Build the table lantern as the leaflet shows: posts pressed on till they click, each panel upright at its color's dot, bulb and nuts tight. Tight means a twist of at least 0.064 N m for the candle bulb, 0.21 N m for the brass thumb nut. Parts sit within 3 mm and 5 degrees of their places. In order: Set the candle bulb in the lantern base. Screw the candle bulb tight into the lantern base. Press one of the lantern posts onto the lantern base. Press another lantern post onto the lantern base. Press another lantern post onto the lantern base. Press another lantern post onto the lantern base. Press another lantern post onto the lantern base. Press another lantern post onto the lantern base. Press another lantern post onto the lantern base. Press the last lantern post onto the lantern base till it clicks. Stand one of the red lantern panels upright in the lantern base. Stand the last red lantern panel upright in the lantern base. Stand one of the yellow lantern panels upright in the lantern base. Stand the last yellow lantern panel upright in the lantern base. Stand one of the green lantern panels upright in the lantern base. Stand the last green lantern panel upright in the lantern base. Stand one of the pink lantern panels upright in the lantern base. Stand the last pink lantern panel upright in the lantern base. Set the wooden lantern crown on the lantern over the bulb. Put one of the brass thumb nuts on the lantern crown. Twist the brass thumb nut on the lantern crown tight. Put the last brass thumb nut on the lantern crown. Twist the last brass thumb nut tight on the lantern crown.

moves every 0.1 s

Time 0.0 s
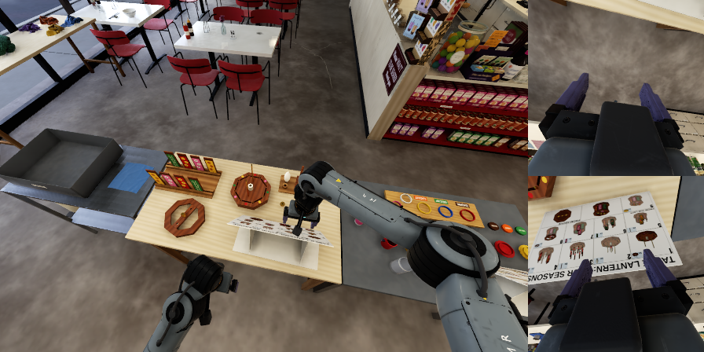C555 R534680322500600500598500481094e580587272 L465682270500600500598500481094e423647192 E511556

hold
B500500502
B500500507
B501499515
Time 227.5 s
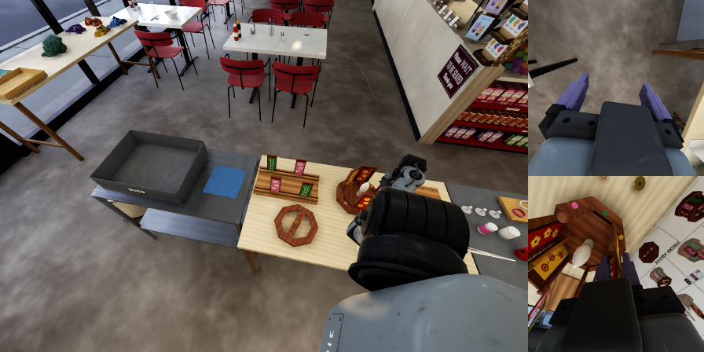C555 R643702367500600500551500414024e581647302 L458686206483598507541500591094e524647133 E434555

R493478510499502500500
R482479520499506500500
R472479529500509500500
R464482532500511500500
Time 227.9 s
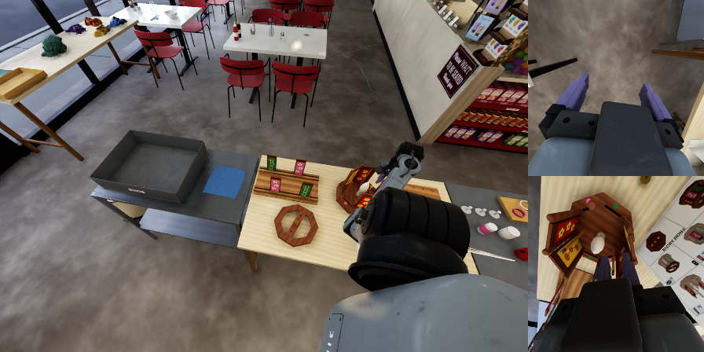C555 R636692375500600500544500410024e578647306 L458686206483598507541500591094e524647133 E434555

R461485531500513500500
R457490527500513501500
R453494522500512501500
R450500516500512500500e480504500
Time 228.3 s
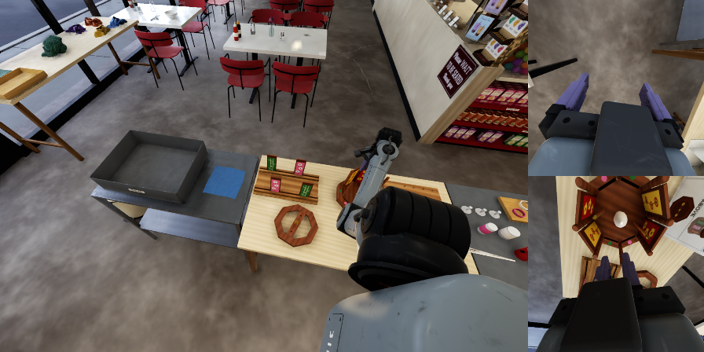C555 R617687387500600500526500403024e573647310 L458686206483598507541500591094e524647133 E434555

R449504510500512500500
R448508504500512501500
R448511499501512501500
R449514496501512500500
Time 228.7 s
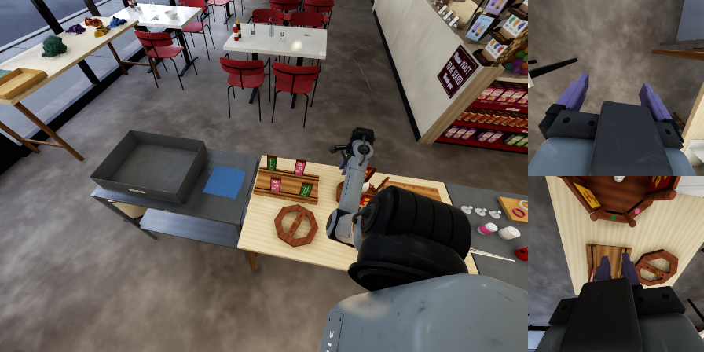C555 R594690390500600500507500400024e564650305 L458686206483598507541500591094e524647133 E434555

R450515493500512500500
R450516492500512500500
R451516492500512500500
R453515492500510501500
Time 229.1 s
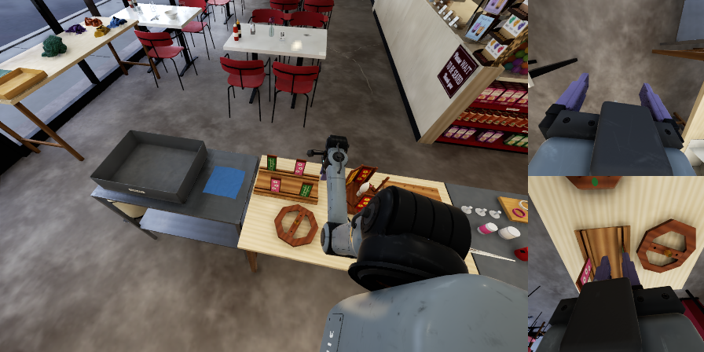C555 R571697387501600500488500401024e559653297 L458686206483598507541500591094e524647133 E434555

R458514493500508501500
R471515496500505500500
R485517498
R494519500
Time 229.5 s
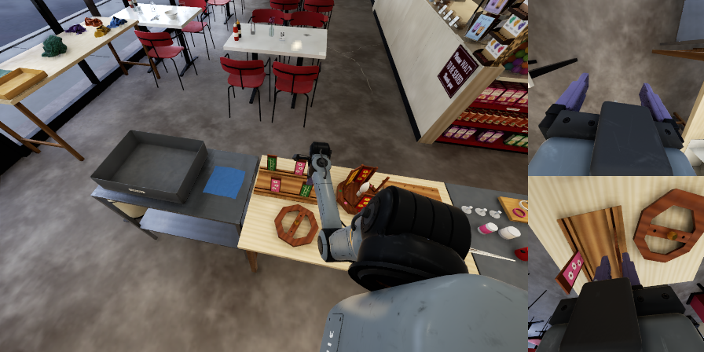C555 R558704385501600500480500402024e557654294 L458686206483598507541500591094e524647133 E434555

R498520500
R500513500
hold
hold
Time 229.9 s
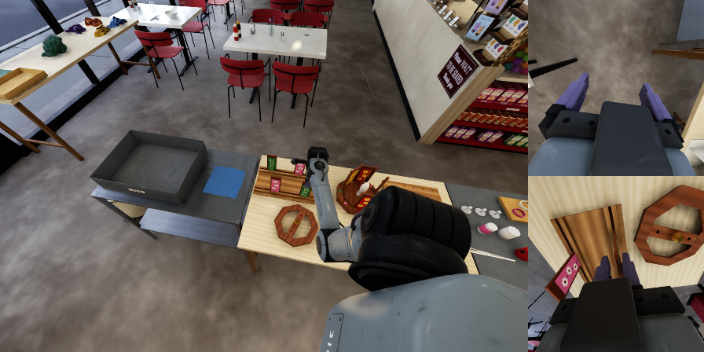C555 R558710385500600500480500402024e556654294 L458686206483598507541500591094e524647133 E434555

hold
R500500500500500500476
hold
hold
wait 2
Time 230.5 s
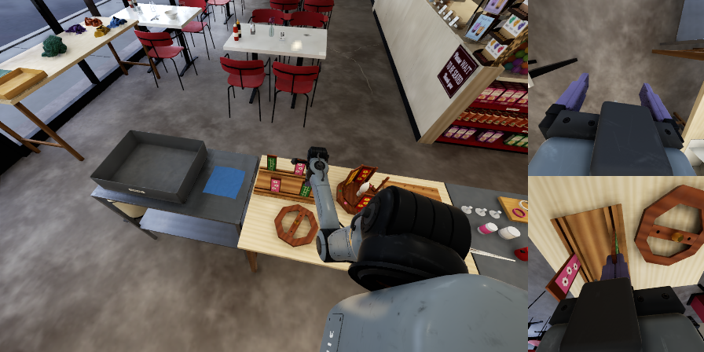C555 R558710385500600500480500402005e556654294 L458686206483598507541500591094e524647133 E434555

hold
hold
hold
R500491500
R501481500
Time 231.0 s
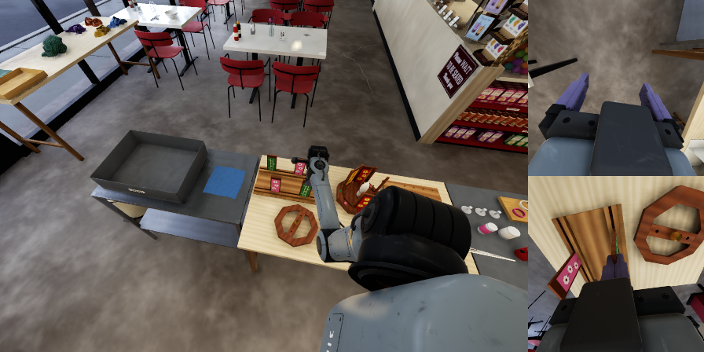C555 R558707385500600500480500402005e556654294 L458686206483598507541500591094e524647133 E434555

R506478505
R513480510500499500500
R522478518500494501500
R531475524500489500500
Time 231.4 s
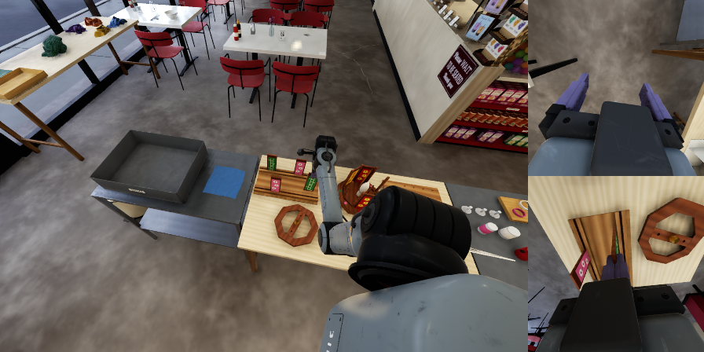C555 R565697390500600500487500401005e558652299 L458686206483598507541500591094e524647133 E434555

R535474527499487500500
R536474527500487500500
R536475527500487500500
R537475526500487499500
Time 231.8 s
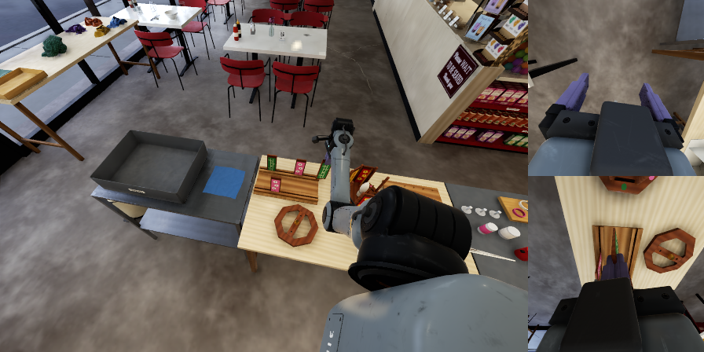C555 R581686402500600499507499400005e562647313 L458686206483598507541500591094e524647133 E434555

R537475525501487499500
R538475524500486500500
R539476523500486500500
R540475522500487500500
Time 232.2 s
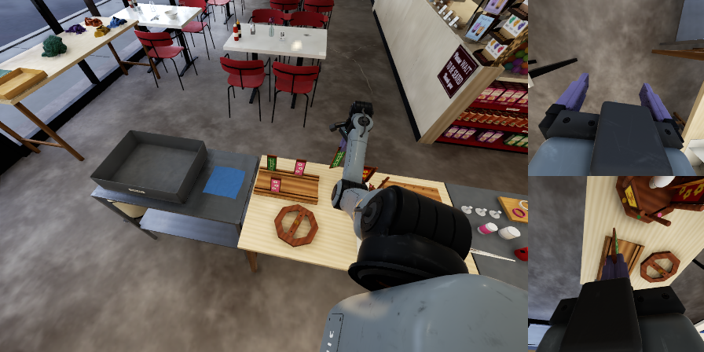C555 R598675413500600500528500404005e570637327 L458686206483598508541500591094e524647133 E434555

R541476519500487500500
R543477517501486499500
R545478513501486499500
R546480509500487500500
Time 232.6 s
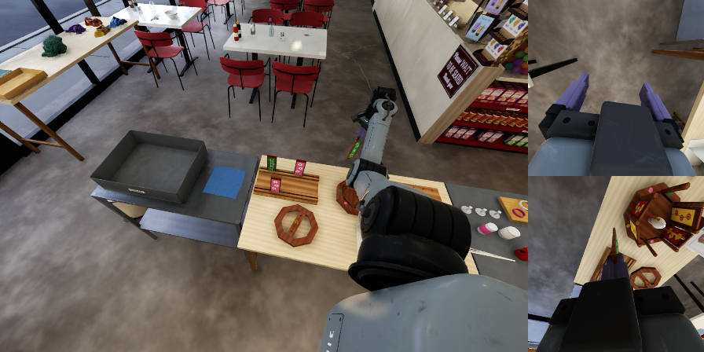C555 R618665420500600500548500412005e581625337 L458686206483598507541500591094e524647133 E434555

R548483503500487500500
R549487496500487499500
R548493488500487499500
R546498482500487500500
